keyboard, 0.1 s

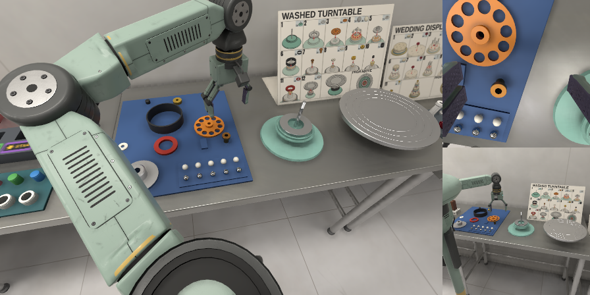R 19 383 481, 1 100 0, 91 -1 42, 104. Base. Head -10 50. Camera 486, 0 77 64, 100 0 0

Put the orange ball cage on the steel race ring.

> a17 f10 w3
